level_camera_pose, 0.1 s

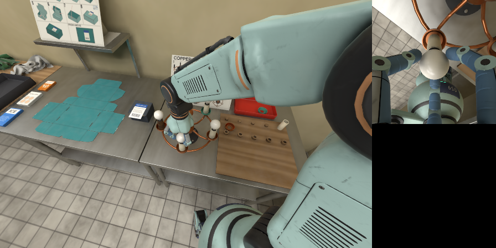R -19 488 288, 1 100 0, 100 -1 -1, 42, tips 0 -29 146, 26 13 147, -24 16 146. Base. Head -4 54. Camera 1547, 0 81 59, 100 0 0
R495622322501600500600499499042t500500500i500500500m500500500 B500500500 E500500

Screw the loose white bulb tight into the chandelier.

R495617322501600500600499498053t500494500i505505499m493502500
